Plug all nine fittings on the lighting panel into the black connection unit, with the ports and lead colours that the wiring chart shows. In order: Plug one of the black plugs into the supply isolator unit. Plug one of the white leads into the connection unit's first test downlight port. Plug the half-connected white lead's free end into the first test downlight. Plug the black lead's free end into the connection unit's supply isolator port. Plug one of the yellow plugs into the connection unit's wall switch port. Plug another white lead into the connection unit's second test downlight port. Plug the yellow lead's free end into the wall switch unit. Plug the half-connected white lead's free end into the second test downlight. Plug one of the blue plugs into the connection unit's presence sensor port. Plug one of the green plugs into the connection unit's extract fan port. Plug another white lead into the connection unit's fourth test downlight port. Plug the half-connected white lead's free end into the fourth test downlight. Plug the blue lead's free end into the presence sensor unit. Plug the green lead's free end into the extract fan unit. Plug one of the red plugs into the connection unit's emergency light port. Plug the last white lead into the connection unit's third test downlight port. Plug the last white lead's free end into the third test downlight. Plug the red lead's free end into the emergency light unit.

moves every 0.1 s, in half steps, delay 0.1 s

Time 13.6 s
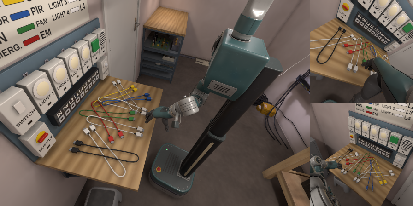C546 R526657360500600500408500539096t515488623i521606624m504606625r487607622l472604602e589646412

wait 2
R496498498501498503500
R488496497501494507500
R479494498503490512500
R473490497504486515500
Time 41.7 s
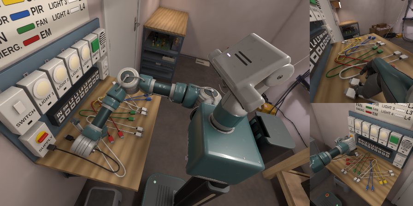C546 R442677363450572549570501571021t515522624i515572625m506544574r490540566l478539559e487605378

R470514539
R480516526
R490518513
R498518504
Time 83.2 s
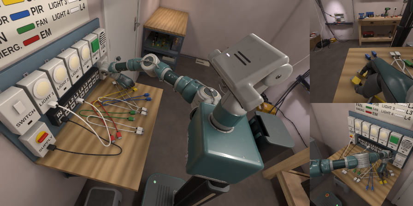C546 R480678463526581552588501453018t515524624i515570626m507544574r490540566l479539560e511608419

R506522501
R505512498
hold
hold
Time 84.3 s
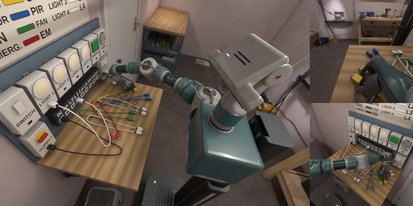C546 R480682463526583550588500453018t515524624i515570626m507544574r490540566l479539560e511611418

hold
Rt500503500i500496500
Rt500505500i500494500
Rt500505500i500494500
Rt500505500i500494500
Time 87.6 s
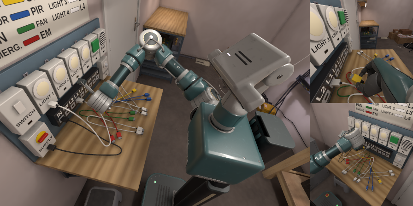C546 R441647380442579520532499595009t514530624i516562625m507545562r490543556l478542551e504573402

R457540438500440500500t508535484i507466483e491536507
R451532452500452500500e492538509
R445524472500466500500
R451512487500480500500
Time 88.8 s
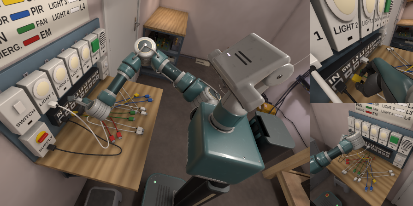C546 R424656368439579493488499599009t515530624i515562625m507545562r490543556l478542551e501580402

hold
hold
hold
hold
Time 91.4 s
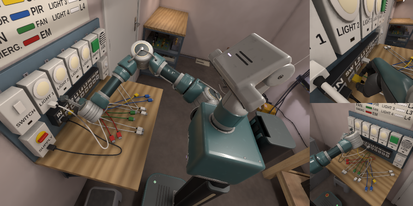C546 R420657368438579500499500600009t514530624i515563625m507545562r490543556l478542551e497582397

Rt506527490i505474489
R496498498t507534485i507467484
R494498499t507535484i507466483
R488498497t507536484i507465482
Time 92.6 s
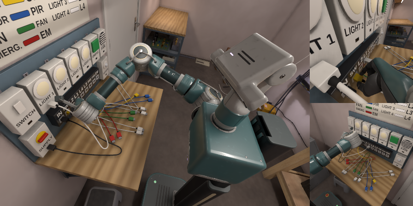C546 R417656367439579502502498600006t511536622i514568626m507545562r490543556l478542551e495584392

hold
R484500491t508528486i509457480
R493500501
R500500509
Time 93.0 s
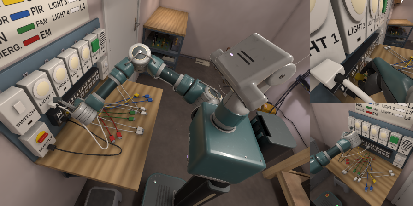C546 R416656366439579502501498600005t512538622i514571626m507545562r490543556l478542551e494584392

R504500511
R503500508i508457482
hold
Rt506532484i508460482
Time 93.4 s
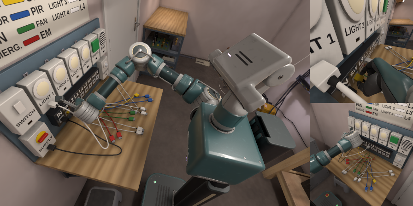C546 R417656367438579501500499600007t513535623i515567626m507545562r490543556l478542551e496583395

hold
Rt504526489i505470489
R499498497t501509497i501490497
R502496496500500500500t500500499i499501500
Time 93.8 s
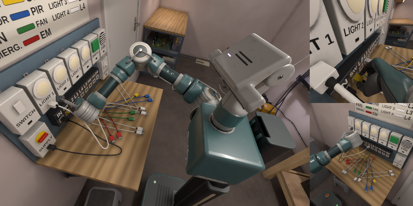C546 R417657368438579500500499600008t514533623i517566626m507545562r490543556l478542551e496583395

R511488494t499499500i498502500
R530478491t500499500i500502500
R557464485500504500500t500499500i500502500
R580456480500512500500t500496500i500501499m500499502r500499502l500499501e515464506
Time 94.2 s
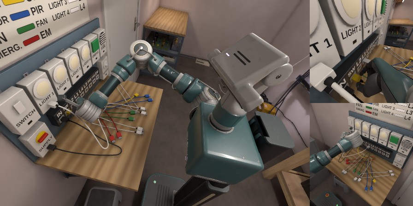C546 R422653367438579501501499600011t513532623i515569626m507545562r490543556l478542551e498580397

R598454475500524500500t501496501i500499500m500499506r500498504l500499504e509464493
R610456472501536498500t501496501r500497505l501498506
R618458469502544496500i500498500m499500506r500499506l500500504e499468473
R621458472502548496500t501499501m499501504l500500502e501440452
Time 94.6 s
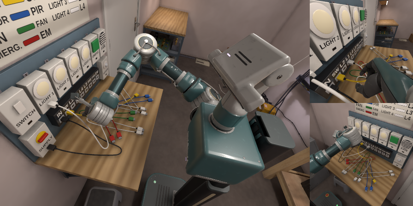C546 R444643362440579515523499597014t514527624i515569626m507544568r490540561l478540556e499572394

R617464487501560498500m499501503r500500504l500500502e509422439
R609472506501572498500m500500502r500500502e516424439
R588486529500582496500m500500502r500500502e513454464
R564498549500588496500l500500501e506490502
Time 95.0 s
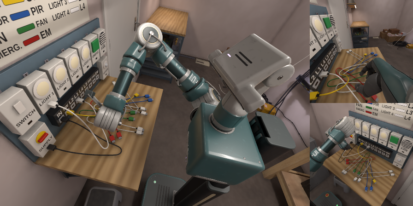C546 R466637364454579540564498577015t515527625i515568626m506544571r490541565l478540558e502558384

R546508564497590497500m500500502r500500501e502516529
R540512568499590497500l501500501
R540512568498588499500
R541510566498586499500m500499501
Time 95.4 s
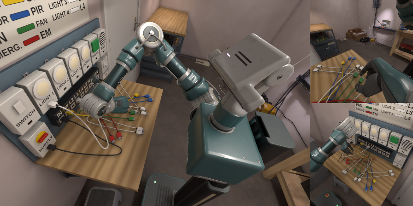C546 R476639378487580559597498524014t515527625i515568626m506544573r490541566l479540559e504562392

R539510567498586499500l500499501
R540510570498586499500
R539510571498586499500
R540510574500586500500
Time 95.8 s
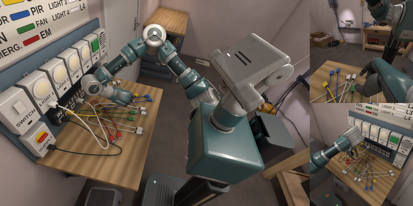C546 R484641391519581556596497471014t515527625i515568626m506543574r490541566l479539559e508566404

R540510574500586500500e568546590
R541514572499584502500e580564598
R536528563499582502500e583578590
R532546553499578502500e576580572
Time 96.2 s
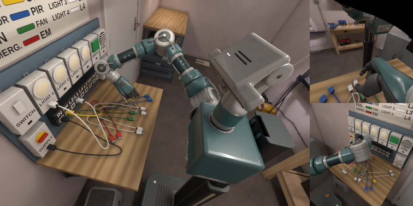C546 R494645407550581531555498417014t515527625i515568626m506543574r490541566l478539560e527579427

R522568536499572502500e563572551
R514584523501564503500e553572538
R506592511501554503500e535568526
R504592506501548503500e527560518
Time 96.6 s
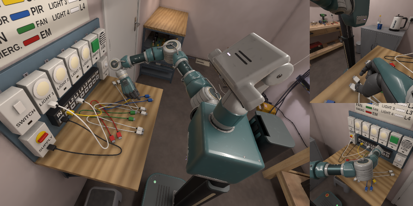C546 R498662412558582505512498401014t515527625i515568626m506543574r490541566l478539560e538594435

R502572501501536503500e519542511
R504550500499524502500
R503524499499512502500
hold
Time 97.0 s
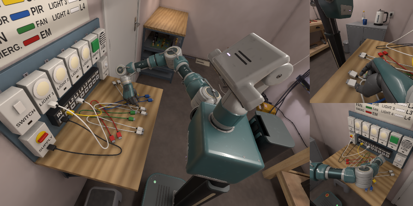C546 R498673412557582493492498400014t515527625i515568626m506543574r490541566l479539560e541600437

hold
R502498496
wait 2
R510506498501500503500
R518514499500498504500
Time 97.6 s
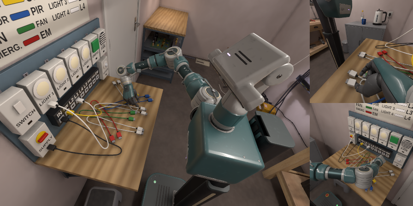C546 R498673412557582494492498400014t515527625i515568626m506543574r490541566l479539560e542600437

R527528499
R527534499498498504500
R520532498
R512524498
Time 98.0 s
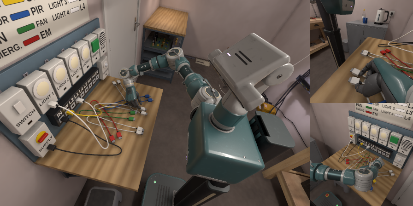C546 R502679412555584494493497400014t515527625i515568626m506543574r490541566l478539560e545602438

hold
R502504496
hold
hold
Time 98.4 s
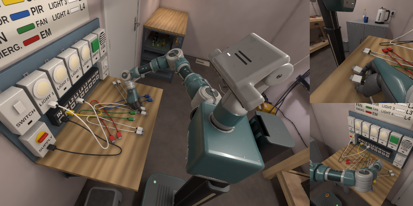C546 R503682412554584494493497400014t515527625i515568626m506543574r490541566l478539560e545603438

Rt500504500i500496500
Rt500506500i500494500
Ri500494500
Rt500502499i500497499
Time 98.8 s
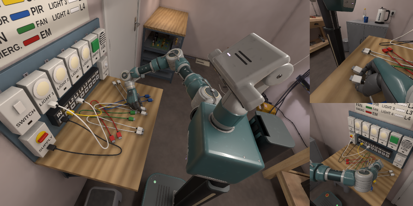C546 R503682412554584494493497400010t515530625i515565626m506543574r490541566l479539560e545603438

Rt502515495i503484495m500500499r500500499l500500499
Rt503529488i505472488m500500497r500500497l501500497
R501496498t505537482i507465482
R501484498t505536483i506465482m500500497r500500497l501501497
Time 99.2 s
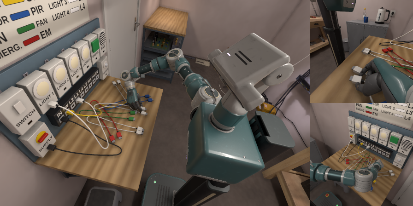C546 R503682412554584494493497400007t515532624i517563626m506543572r490540564l479539558e545603438

R500466496502498501500i505464481m500500497r500500497l501501497
R497442488502490501500m500500497e509494504
R492422479500478500500m500500497r500500497l500500498
R482422466499460497500
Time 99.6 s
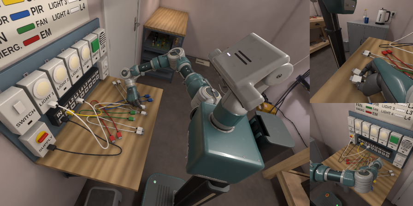C546 R502674411554584497498498400006t514532624i515563625m506543569r490540561l479540554e546601439

R474428454502446496500m500500497r500501497l500500498
R469434445502438496500
R468434443502436496500
R467440444502434496500m500501498r499501498l500501499
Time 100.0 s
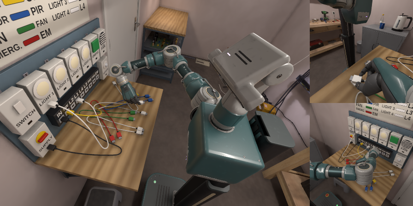C546 R497659403553583518536497407007t515532624i515563625m507544565r490541558l479540552e532595433

R461448448503434497500e412464442
R453460451503434497500e410456430
R448468454503434497500e414452421
R441480455503434499500m500501499r500501499l500501499e417450410
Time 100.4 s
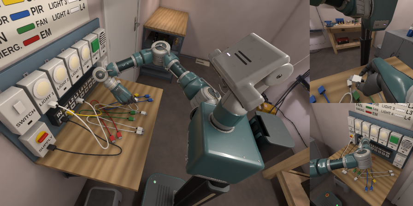C546 R487649394540581542574498433007t515532624i515563625m507545564r490542556l478541552e514587419

R438488458503434499500e425450402
R435490459503434499500e435456400
R434492461503434499500e447468407
R436490461504434502500e459478419
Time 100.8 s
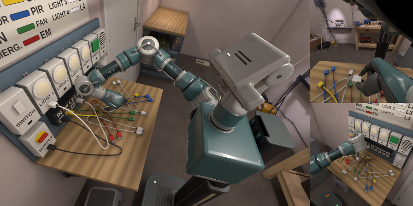C546 R473647386518580557597497474008t515532624i515563625m507545563r490543556l478542551e500577399

R440488463504434502500e470484433
R452482466504434502500
R465472470502432501500
R485462474502432501500e515438471
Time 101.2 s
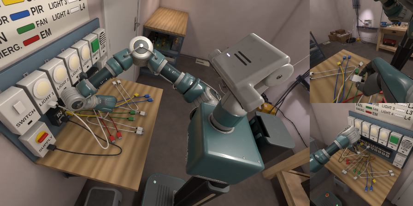C546 R461644380493579560599497515008t515532624i515563625m507545563r490543556l478542551e496574390

R498456480502432501500e526428481
R496468485504434502500
R484490491502434501500
R462522497502434501500
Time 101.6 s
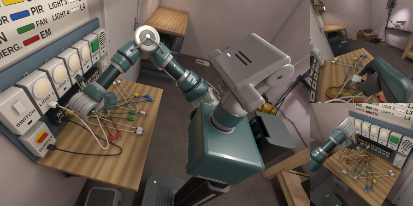C546 R457637376462578549577497564008t515532624i515563625m507546563r490543556l478542551e501561387

R443546501502436501500e498522521
R429568504502436501500e488540523
R419576506501440503500e485566539
R418568508501452503500e486578542
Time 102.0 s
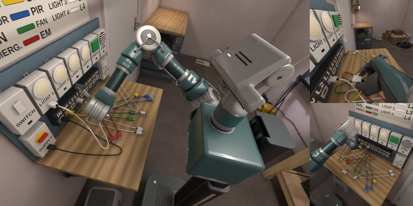C546 R443647376444578528540496592008t515532624i515563625m507546563r490543556l478542551e500569393

R421552511501468503500e489578536
R437526510501482503500e491554520
R458510506
R481500503
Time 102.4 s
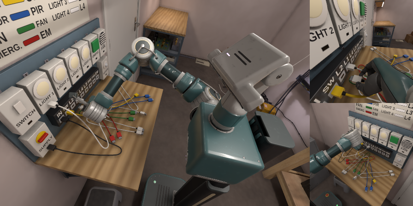C546 R428657378439577516520496598008t515532624i515563625m507546563r490543556l478542551e498580397

hold
hold
R500500500499500502500
R501500498
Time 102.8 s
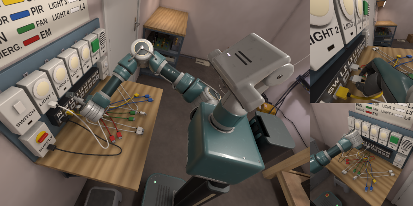C546 R426657378438577516520496598008t515532624i515563625m507546563r490543556l478542551e498580397

hold
hold
hold
hold
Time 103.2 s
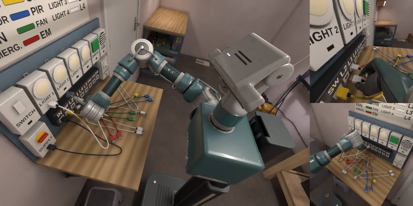C546 R426657378438577515520497598008t515532624i515563625m507546563r490543556l478542551e498580397

hold
hold
R498498499t506534484i507466483
R494498499t506531487i506469486
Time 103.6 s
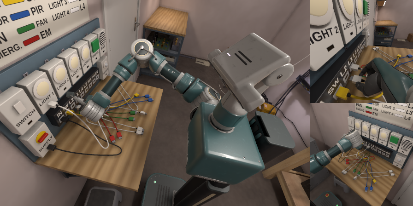C546 R426657378438577515520497598008t515532624i515563625m507546563r490543556l478542551e498580397

R492498499501500503500t505529488i505471487
R492498499t504527489i505472488
Rt503526490i505473489
Rt503525490i503474489
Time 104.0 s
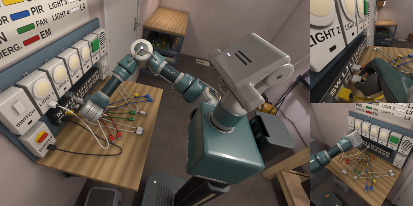C546 R424657379437576516520496598008t516532624i517563626m507545563r490543556l478542551e497580396

Rt503525491
Rt503524491i505475490
hold
hold
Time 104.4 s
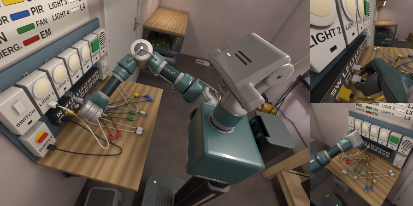C546 R424657379437576516520497598007t515532624i524562626m507545563r490543556l478542551e497580396

Rt507523492i492476489
Rt511522492i489476488
Rt515521492i493475488
Ri501477491
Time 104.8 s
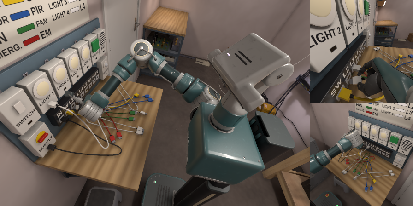C546 R424656379437576516520497598008t513531624i518562625m507545563r490543556l478542551e497580396

hold
Rt501526490i503480492
Rt497525491i502478491
Rt497524491
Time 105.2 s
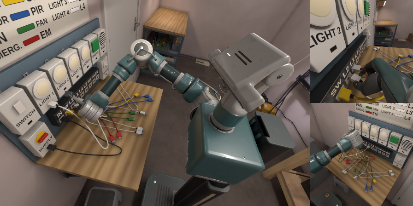C546 R424656379437576516520497598008t523531624i515562625m507545563r490543556l478542551e497580396

Rt497524491
hold
hold
hold
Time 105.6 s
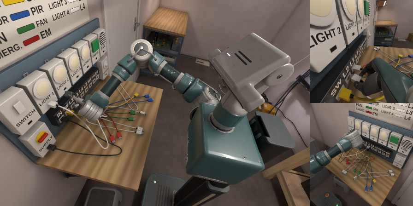C546 R424656379437576516520497598008t521531624i515563625m507545563r490543556l478542551e497580396

hold
Rt498523492
hold
hold
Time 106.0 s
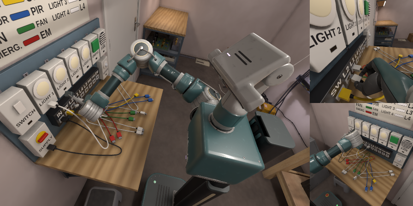C546 R424656379437576516520497598008t519531624i515563625m507545563r490543556l478542551e497580396

hold
hold
R501500498503498499500t500524491
R501500498504496500500e499514506
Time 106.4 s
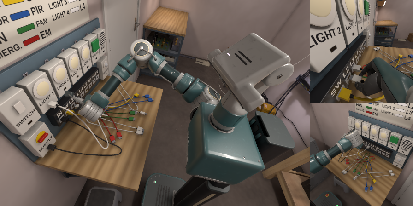C546 R424657379437576516520496598009t517531625i515563625m507545563r490543556l478542551e497580396

R501500498505494498500e502518512
R503500499505492498500
R503500497507492499500
R503500497507492499500
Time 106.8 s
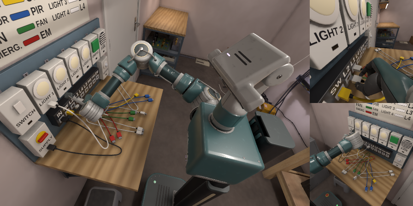C546 R424657379438577515515493599008t516531624i515563625m507545563r490543556l478542551e498582398

R502500496508492497500
R501500498508490497500
R503500499505490498500
R503500499505492498500
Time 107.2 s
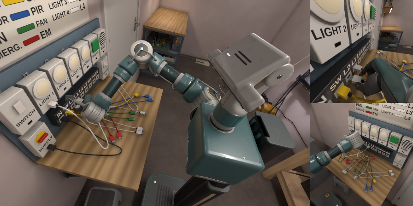C546 R424657379438577516509487599008t516531624i515563625m507545563r490543556l478542551e498582398

R503500499507492499500
hold
hold
hold
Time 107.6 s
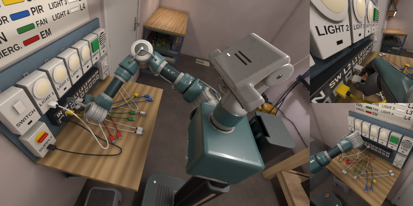C546 R424657379438577515504484599008t516531624i515563625m507545563r490543556l478542551e498581398

R501498498500498500500
Rt501524491i505476490
R503498497499500502500
R503498497499504502500
R502498496497506503500
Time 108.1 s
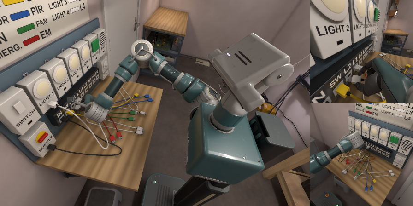C546 R424657379438577515504484599007t512532624i525561626m507545563r490543556l478542551e498581398

R501498498494506504500t511522492
R501498498492506503500t514521493i492478490
R503498499494506504500t516521492i492477489
R502498496494506504500
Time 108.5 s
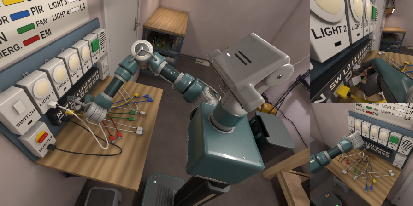C546 R424657379437576514509489599004t508534623i527560625m507545563r490543556l478542551e498582399

R502498496494506504500t516523491
R502496496494506504500i498477490
R503498499494506504500t507525491i499478491
R503498499494506504500t502526491i502480492
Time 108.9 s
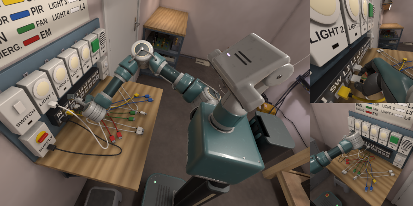C546 R424657379435575514513493599008t524530624i515561625m507545563r490543556l478542551e498582399

R502498496496506505500t497525491
R502498496
Rt496523491
hold
